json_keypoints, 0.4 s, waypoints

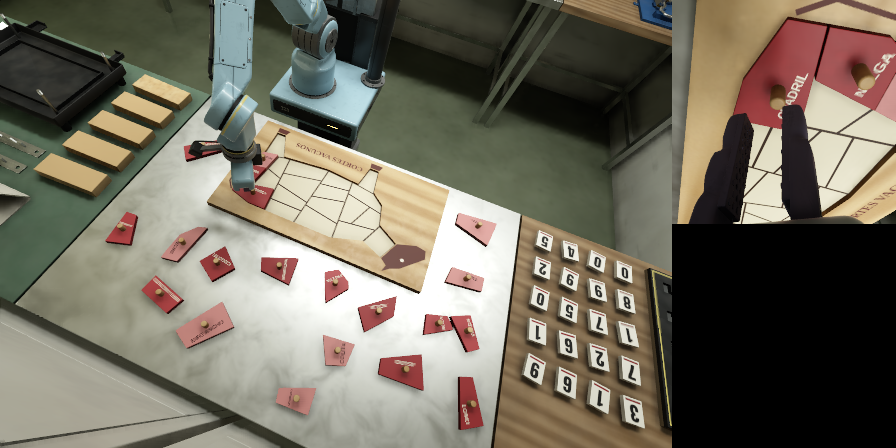R 596 65 78, 1 0 -100, -83 -55 -1, 20. Base. Camera 960 373 697, -48 -10 -87, -38 92 10
{"arm": {"points": [594.9, 64.5, 197.7, 613.1, 75.7, 77.9, 579.4, 53.4, 77.6]}, "base": [0.0, 0.0, 0.000]}

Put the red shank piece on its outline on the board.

{"arm": {"points": [689.4, -32.9, 212.7, 723.6, -37.7, 95.4, 687.6, -66.8, 95.3]}}
